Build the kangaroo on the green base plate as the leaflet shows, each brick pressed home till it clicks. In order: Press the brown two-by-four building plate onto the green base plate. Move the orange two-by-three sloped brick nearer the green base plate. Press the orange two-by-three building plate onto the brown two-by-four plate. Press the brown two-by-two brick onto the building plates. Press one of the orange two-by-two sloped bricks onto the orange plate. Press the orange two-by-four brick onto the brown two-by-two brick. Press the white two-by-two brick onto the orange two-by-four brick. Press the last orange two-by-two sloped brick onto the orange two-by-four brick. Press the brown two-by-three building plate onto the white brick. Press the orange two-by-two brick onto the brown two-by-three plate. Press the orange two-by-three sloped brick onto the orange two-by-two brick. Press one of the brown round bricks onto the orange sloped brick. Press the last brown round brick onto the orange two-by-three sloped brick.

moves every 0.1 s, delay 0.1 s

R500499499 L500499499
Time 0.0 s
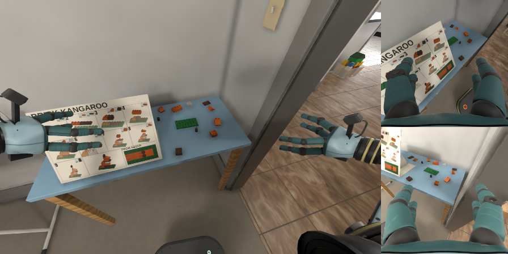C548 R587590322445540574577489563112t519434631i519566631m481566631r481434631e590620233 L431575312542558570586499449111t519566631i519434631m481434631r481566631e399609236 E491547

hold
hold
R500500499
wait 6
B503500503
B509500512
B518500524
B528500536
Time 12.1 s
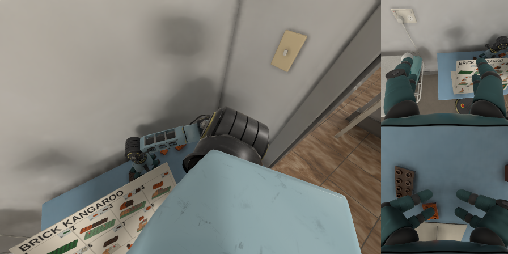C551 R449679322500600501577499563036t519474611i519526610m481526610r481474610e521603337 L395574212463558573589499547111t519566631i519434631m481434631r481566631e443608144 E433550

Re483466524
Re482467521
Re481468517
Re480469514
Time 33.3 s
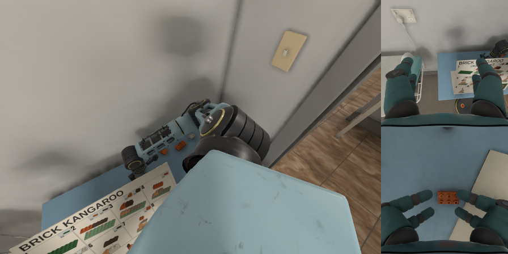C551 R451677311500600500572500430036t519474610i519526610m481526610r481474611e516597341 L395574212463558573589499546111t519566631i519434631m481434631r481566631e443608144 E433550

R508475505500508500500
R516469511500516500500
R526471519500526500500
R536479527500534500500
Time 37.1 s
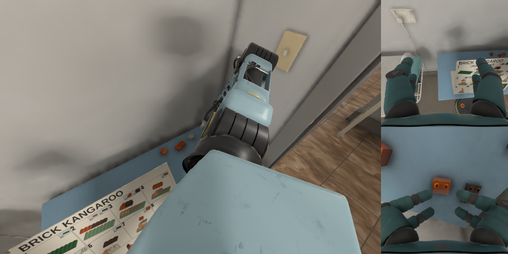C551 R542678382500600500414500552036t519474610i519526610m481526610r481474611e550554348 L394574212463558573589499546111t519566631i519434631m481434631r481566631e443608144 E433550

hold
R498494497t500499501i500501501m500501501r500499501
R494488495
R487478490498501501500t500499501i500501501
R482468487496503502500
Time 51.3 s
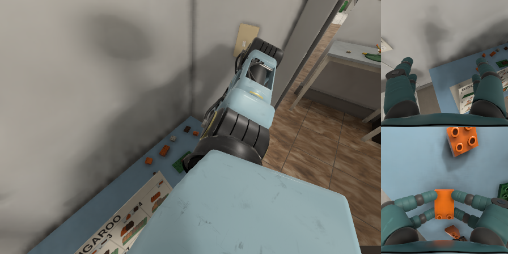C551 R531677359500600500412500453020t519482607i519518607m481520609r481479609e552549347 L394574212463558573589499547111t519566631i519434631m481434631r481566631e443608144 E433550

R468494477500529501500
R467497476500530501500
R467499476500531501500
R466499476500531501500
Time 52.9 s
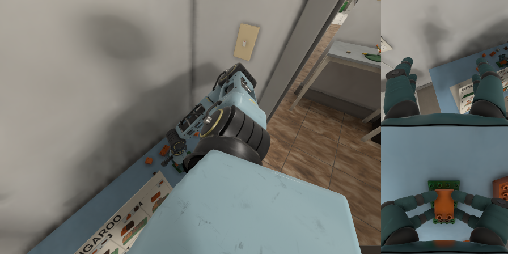C551 R488678330500600500431501572020t519482607i519518607m481520609r481479609e541572350 L395574212463558573589499547111t519566631i519434631m481434631r481566631e443608144 E433550

hold
hold
R502494499501501500500
R503489497501504500500
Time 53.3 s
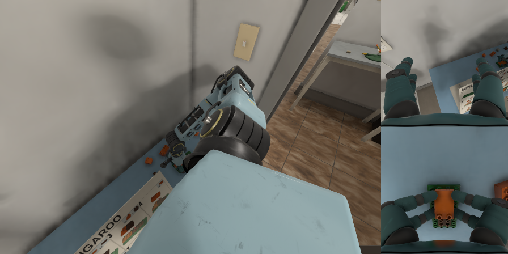C551 R488679330500600500431500572020t519482607i519518607m481520609r481479609e541572350 L395574212463558573589499546111t519566631i519434631m481434631r481566631e443608144 E433550

R509487491500511500500
R515490483500518500500
R521496477500525500500i500485489m500484489r500516489
R524501474500528500500
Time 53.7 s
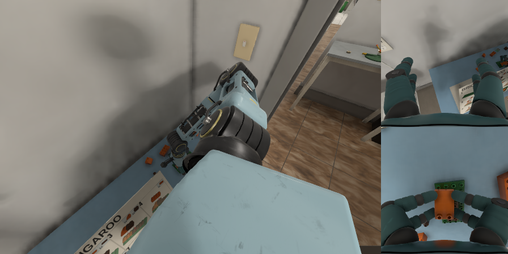C551 R492675325500600500445500584020t519482607i519518607m481520609r481479609e543569350 L395574212463558573589499546111t519566631i519434631m481434631r481566631e443608144 E433550

R525504472500530500500
R526505472500530500500
R525507472500530500500
R523509474500528500500
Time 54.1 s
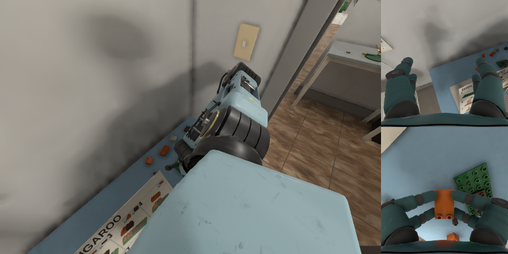C551 R501677316500600500479500598020t519482607i519518607m481520609r481479609e545569349 L395574212463558573589499546111t519566631i519434631m481434631r481566631e443608144 E433550

R517512480500522500500
R511513488500514500500
R506513495500507500500e495508500
R502512498
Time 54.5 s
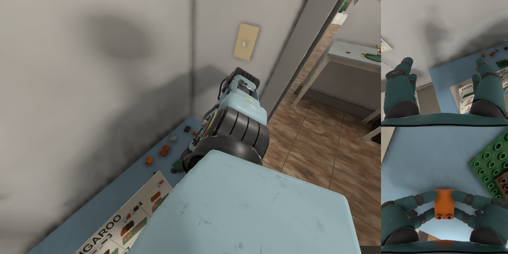C551 R505681310501600500499500600020t519482607i519518607m481520609r481479609e544573349 L394574212463558573589499546111t519566631i519434631m481434631r481566631e443608144 E433550

R501510499
R501507499
hold
hold
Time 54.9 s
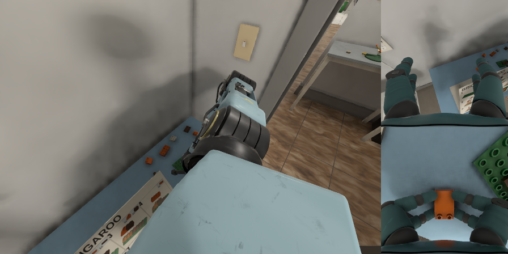C551 R505684310500600500500500600020t519482607i519518607m481520609r481479609e543575349 L394574212463558573589499546111t519566631i519434631m481434631r481566631e443608144 E433550

hold
R501501500500500500500t500507496i500488492m500487492r500513493
Rt500502499i500496498m500495498r500505498
R501500500t500499500i500501500m500501500r500499500
R501499500t500497500i500503500m500503500r500497500
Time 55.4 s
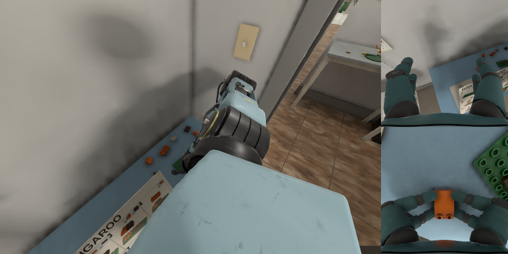C551 R505684310500600500500500600020t519481607i519518607m481521609r481478609e543574349 L394574212463558573589499546111t519566631i519434631m481434631r481566631e443608144 E433550

Rt500495501i500505501m500504501r500497501
R501498500t500493503i500507503m500505502r500496502
hold
Rt500497502m500502500r500499500
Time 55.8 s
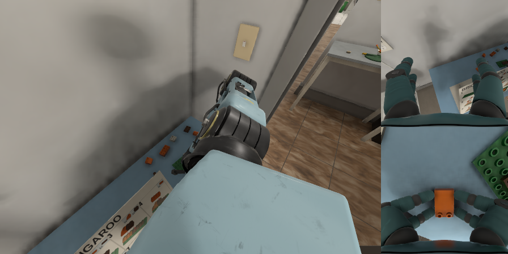C551 R506684310500600500500500600033t519475610i519524609m481526611r481474611e543574349 L394574212463558573589499546111t519566631i519434631m481434631r481566631e443608144 E433550

hold
Ri500501501
Ri500501501
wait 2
R500493499
R498486500
R492474503
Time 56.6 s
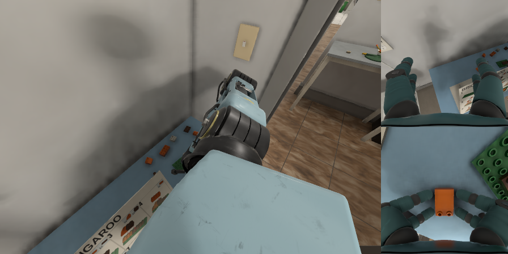C551 R505682310500600500500500600036t519474610i519526611m481526610r481474610e543573349 L394574212463558573589499546111t519566631i519434631m481434631r481566631e443608144 E433550

R483467507
R467467512500500499500
R453474515500500498500
R442483515500501497500
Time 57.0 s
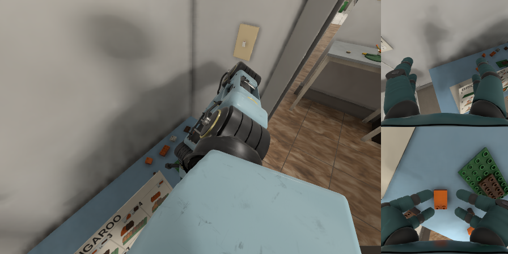C551 R495671314501600500500500600036t519474610i519526611m481526610r481474610e543569350 L394574212463558573589499547111t519566631i519434631m481434631r481566631e443608144 E433550

R436491511500502497500
R434497503500507498500
R434501493500512500500
R437503481500517501500e452536491
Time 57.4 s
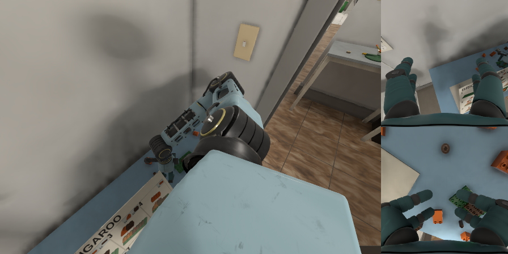C551 R473670316505600500507500600036t519474610i519526611m481526610r481474610e531580349 L395574212463558573589499547111t519566631i519434631m481434631r481566631e443608144 E433550

R442505470501520502500e450535486
R448507460501521503500
R455509454502521503500
R464511452501520503500
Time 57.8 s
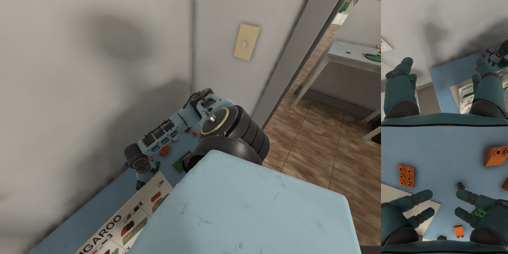C551 R454672304503600499531500595036t519474610i519526611m481526610r481474610e514593343 L395574212463558573588499547111t519566631i519434631m481434631r481566631e443608144 E433550

R473513455501518503500
R484514465501513503500
R492513477501508502500
R498509488
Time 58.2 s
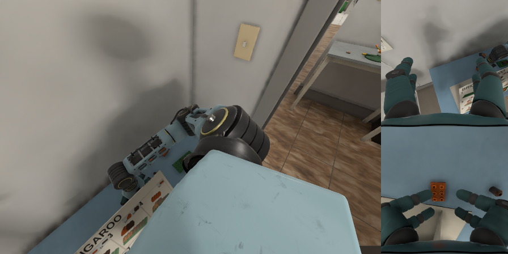C551 R446677292501600500547499588036t519474610i519526611m481526610r481474610e505601336 L395574212463558573589499547111t519566631i519434631m481434631r481566631e443608144 E433550

R500504495500502501500
hold
hold
R501500500
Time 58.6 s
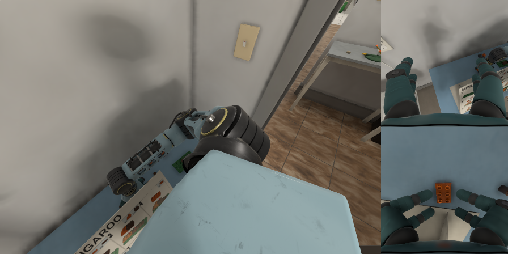C551 R446678290500600500549500587036t519474610i519526611m481526610r481474610e505602334 L395574212463558573589499546111t519566631i519434631m481434631r481566631e443608144 E433550

hold
hold
R501500501
hold
R501500501
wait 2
R500505499
R500510499
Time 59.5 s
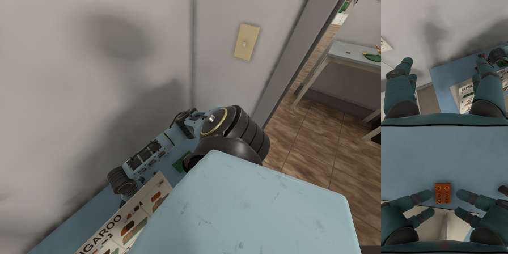C551 R446678291500600500549500587036t519474610i519526611m481526610r481474610e505602334 L395574212463558573589499546111t519566631i519434631m481434631r481566631e443608144 E433550

R500515499
R500517500e497503496
R501516500
R501512500
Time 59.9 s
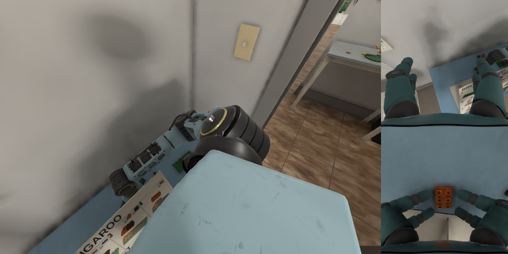C551 R446683291500600500549500587036t519474610i519526611m481526610r481474610e504603333 L395574212463558573589499547111t519566631i519434631m481434631r481566631e443608144 E433550

R501507500
hold
Rt500499501r500499501
Rm500501501
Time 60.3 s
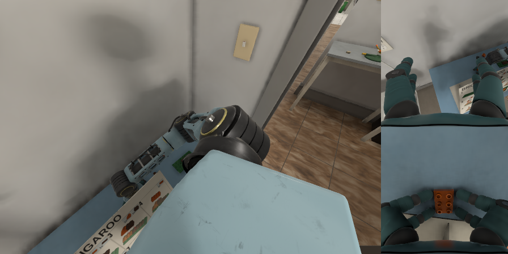C551 R445685291500600500549500587035t519474610i519526610m481526610r481475610e504604333 L395574212463558573589499546111t519566631i519434631m481434631r481566631e443608144 E433550

hold
Rt500504499i500496499m500496499r500504499
R501501500
R502499500
R502498500t500505500i500495500m500495500r500505500
Rt500505500i500495500m500495500r500505500
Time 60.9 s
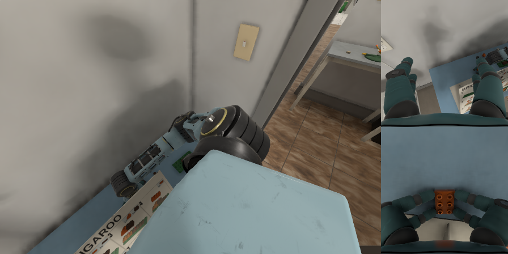C551 R446685290500600500549500587028t519478609i519523609m481522609r481478609e504604332 L395574212463558573589499546111t519566631i519434631m481434631r481566631e443608144 E433550

Rt500500499i500499500m500499500r500501500
Rt500501498i500496497m500496497r500504497
Rr500503497
Rt500504499i500495497m500495497r500505497
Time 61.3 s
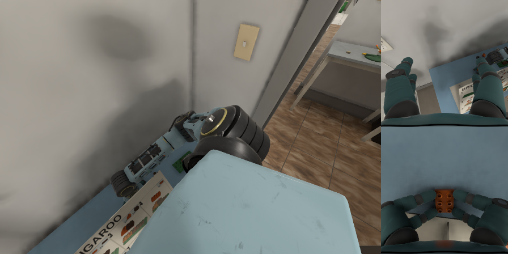C551 R446685290500600500549500587022t519480608i519519608m481519608r481481607e504604333 L395574212463558573589499546111t519566631i519434631m481434631r481566631e443608144 E433550

Ri500496499m500496499r500504499
hold
Ri500496499m500496499
Rt500502499i500495498m500495498r500504498
Rt500503498r500505497
Ri500494497m500494497r500506497
hold
Rt500504498i500493496m500493496r500507496
R500500500
R500498501t500505497i500492495m500492495r500508495
R501493503
R501486505t500506496i500490494m500490494r500510494
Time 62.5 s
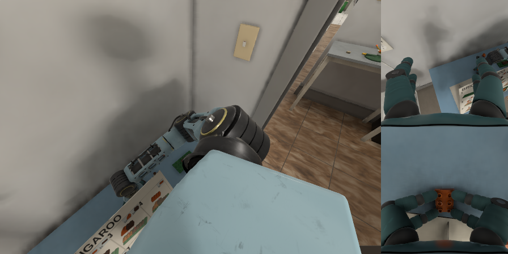C551 R446684291500600500549500587020t519482608i519518608m481518608r481482608e504603333 L395574212463558573589499546111t519566631i519434631m481434631r481566631e443608144 E433550

R503477510500498500500
R505471516500494499500
R509471522499490499500t500507496i500489493m500489493r500511493
R514476527499486498500i500488492m500488492r500512492
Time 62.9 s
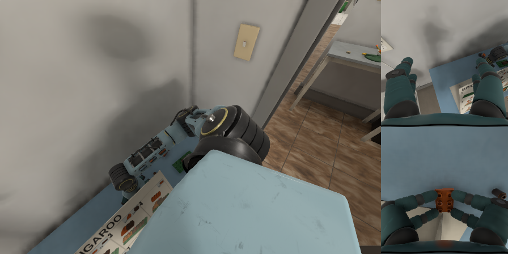C551 R447675296500600500543500590020t519482608i519518608m481518608r481482608e507599338 L395574212463558573589499546111t519566631i519434631m481434631r481566631e443608144 E433550

R519483530499483497500
R522489531499480497500t500508495i500487491m500487491r500513491e518477519
R525494531499478497500
R528496529499476497500t500509494i500486490m500486490r500514490
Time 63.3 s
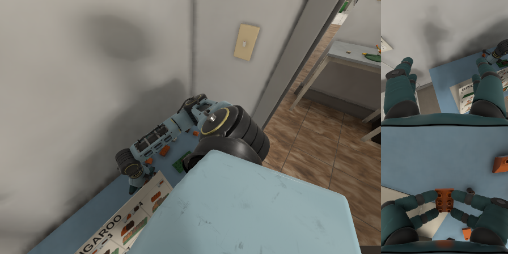C551 R454670306503600499522500598020t519482608i519518608m481518608r481482608e514591345 L395574212463558573589499546111t519566631i519434631m481434631r481566631e443608144 E433550

R530498528500476497500
R531499526500475497500t500510494i500485489m500485489r500515489
R533500525500474498500
R534500524500474499500t500510493i500484488m500484488r500516488
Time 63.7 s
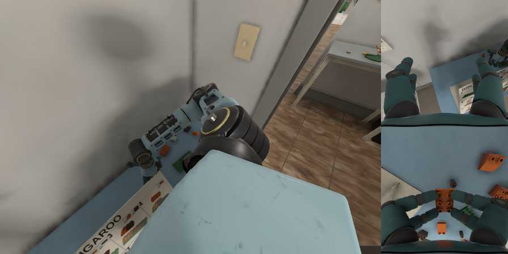C551 R465670315506600501491500600020t519482608i519518608m481518608r481482608e523584348 L395574212463558573589499546111t519566631i519434631m481434631r481566631e443608144 E433550

R535501522500474501500
R535502521500474502500
R536505520499474502500
R535507519499475502500
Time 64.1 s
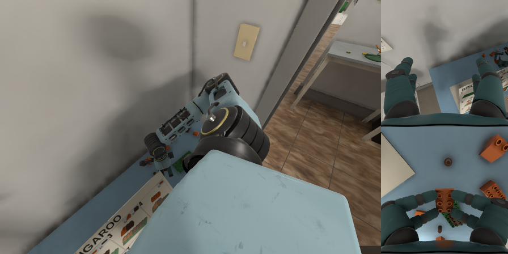C551 R476671323503600502460500592020t519482608i519518608m481518608r481482608e534576350 L395574212463558573589499546111t519566631i519434631m481434631r481566631e443608144 E433550

R534512518498475502500
R531517516498476502500
R523519511499480501500
R514518506499485501500
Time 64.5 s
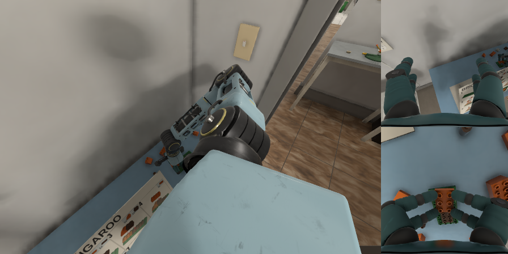C551 R487676329501600500436500577020t519482608i519518608m481518608r481482608e540571350 L395574212463558573589499546111t519566631i519434631m481434631r481566631e443608144 E433550

R507512502
hold
hold
hold
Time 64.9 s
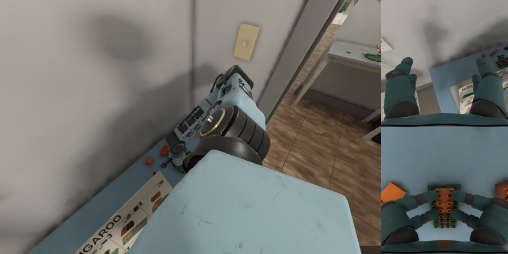C551 R488679329500600500431500572020t519482608i519518608m481518608r481482608e540572350 L395574212463558573589499546111t519566631i519434631m481434631r481566631e443608144 E433550

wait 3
R500499499
hold
hold
R500504500500500501500
R501508501
R501508501500500501500
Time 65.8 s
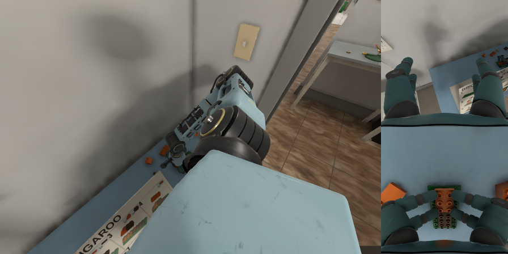C551 R488680329500600500431500572020t519482608i519518608m481518608r481482608e540572350 L395574212463558573589499546111t519566631i519434631m481434631r481566631e443608144 E433550

R501506500
R501504500
R501503500
R501505500
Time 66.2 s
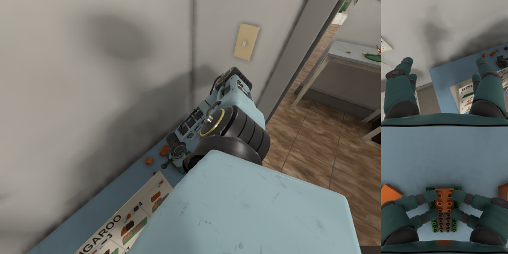C551 R488682330499600500431499572020t519482608i519518608m481518608r481482608e539573350 L395574212463558573589499546111t519566631i519434631m481434631r481566631e443608144 E433550

R501508500
R501511500
R501514500
R501514500
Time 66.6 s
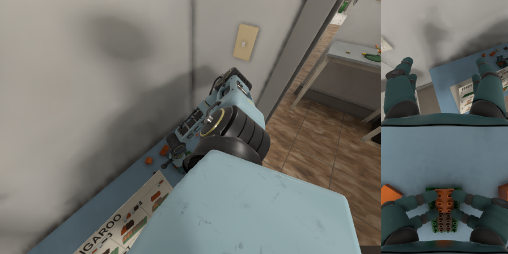C551 R488682331499600501431499572020t519482607i519518607m481518607r481482607e539574351 L394574212463558573589499546111t519566631i519434631m481434631r481566631e442608145 E433550

R501514500
hold
Ri500484489r500515490
hold
R501513500
R501507500
R501501500
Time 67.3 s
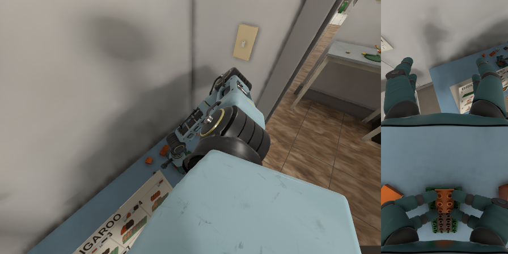C551 R488682331499600500431499572020t519482607i519518607m481518607r481482606e539573351 L394574212463558573589499546111t519566631i519434631m481434631r481566631e442608145 E433550

R501499500
R501498500
R502498500
R502499500
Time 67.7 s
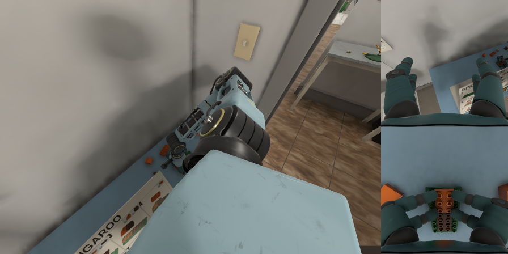C551 R488681330499600500431500572019t519483607i519518607m481518608r481482607e540573350 L395574212463558573589499546111t519566631i519434631m481434631r481566631e443608144 E433550

R502501499
R501503499
R501505499
R501507500
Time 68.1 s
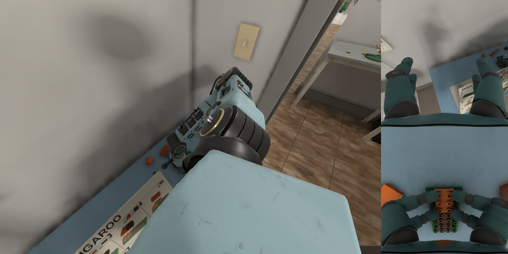C551 R489682330499600500431499572018t519484607i519518607m481518608r481482607e539573350 L395574212463558573589499546111t519566631i519434631m481434631r481566631e443608144 E433550

R501510500
R501513500
R501512500
hold
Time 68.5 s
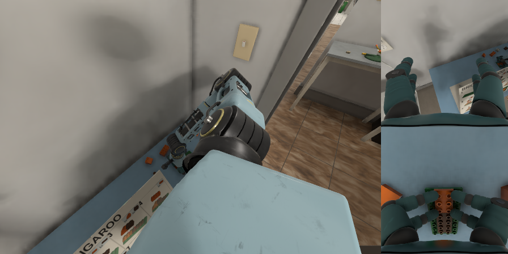C551 R488683331499600501431499572018t519484607i519517607m481517607r481483606e539574351 L394574212463558573589499546111t519566631i519434631m481434631r481566631e442608145 E433550

R501511499499500500500
hold
hold
R501504500500500500500t500507496i500488493m500488493r500511494
R500498500t500502499i500496498m500496498r500504498
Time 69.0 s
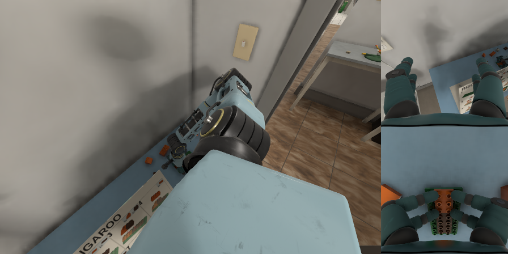C551 R488683331498600500430498572018t519484607i519517607m481517607r481483606e539574351 L394574212463558573589499546111t519566631i519434631m481434631r481566631e442608145 E433550

R500496500t500499500i500501500m500501500r500499500
R500496500t500497500i500503500m500503500r500497500
R501496499t500495500i500505500m500505500r500495500
Rt500492503i500507503m500507503r500492504
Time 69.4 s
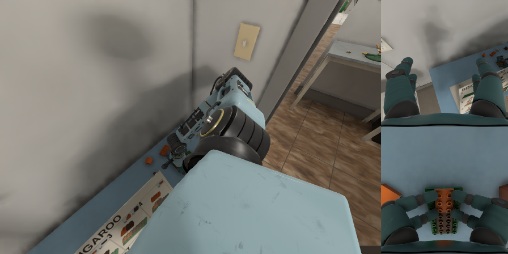C551 R488682330498600500430499572022t519481607i519519607m481519607r481481606e540573350 L395574212463558573589499546111t519566631i519434631m481434631r481566631e443608144 E433550

hold
Rr500496503
Ri500502501m500502501
Rt500499501
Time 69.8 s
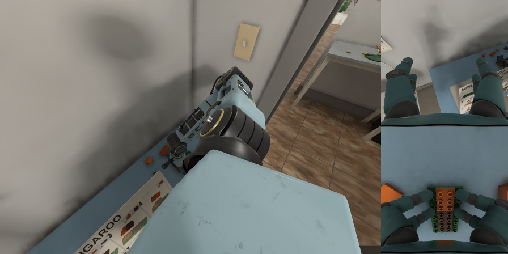C551 R488682330498600500430499572034t519474610i519525610m481525610r481475610e540573350 L395574212463558573589499546111t519566631i519434631m481434631r481566631e443608144 E433550

hold
R501499499t500499501i500502501m500502501r500498501
R501493499t500499501
R502486499500499500500
R508475496499494502500m500501501r500499501
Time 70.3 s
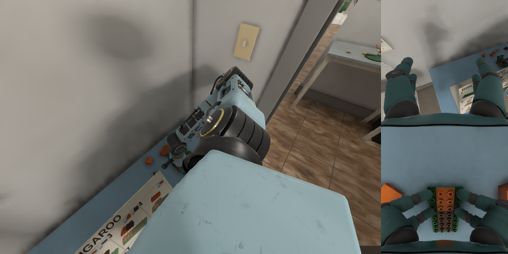C551 R488681330498600500430499572037t519473611i519527611m481526611r481473611e541571350 L395574212463558573589499546111t519566631i519434631m481434631r481566631e443608144 E433550

R515467492497486503500
R526468486493476505500
R534474480490469506500
R538482474488464505500
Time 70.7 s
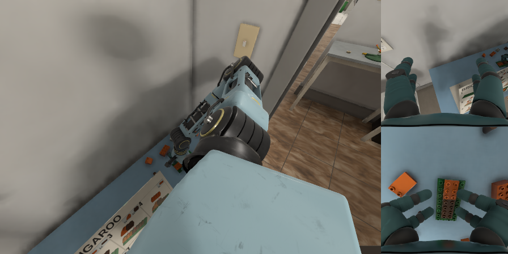C551 R494670327495600495418498557038t519473611i519527611m481527611r481473612e548559349 L395574212463558573589499546111t519566631i519434631m481434631r481566631e443608144 E433550

R538487470487462505500
R536492467486461503500
R533494464485461502500
R530497461485461500500
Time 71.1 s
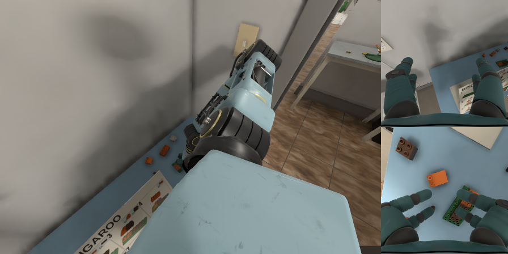C551 R507666316495597478401499516038t519473611i519527611m481527611r481473612e552551347 L394574212463558573589499546111t519566631i519434631m481434631r481566631e443608144 E433550

R528499457485461498500
R527502452485461496500
R525506448486461495500
R520512450487464494500
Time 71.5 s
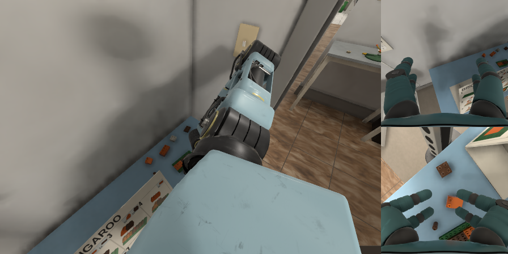C551 R517666301512592463405500470038t519473611i519527611m481527611r481473612e549557348 L394574212463558573589499546111t519566631i519434631m481434631r481566631e443608144 E433550

R514517456489468494500
R508519468492476495500e479547500
R503517479495484496500
R500511490498491498500
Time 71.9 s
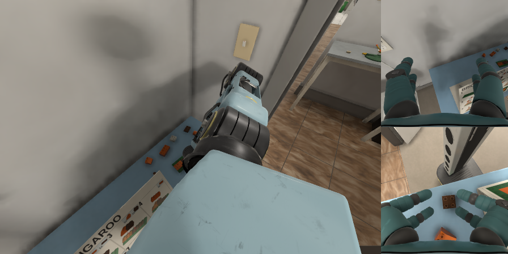C551 R522671287531586459421500439038t519473611i519527611m481527611r481473612e543573349 L394574212463558573589499547111t519566631i519434631m481434631r481566631e443608144 E433550

hold
hold
hold
hold
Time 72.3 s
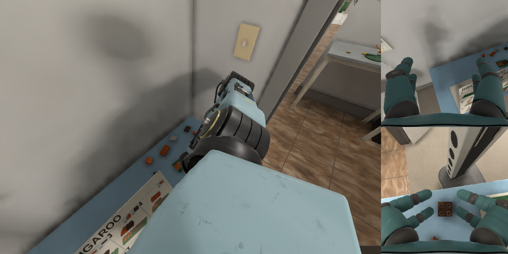C551 R522673285535585460425500434038t519473611i519527611m481527611r481473612e541575349 L395574212463558573589499546111t519566631i519434631m481434631r481566631e443608144 E433550

R501503500503500503500
R501505499507501505500
R501507499509501508500
R501507498509501508500
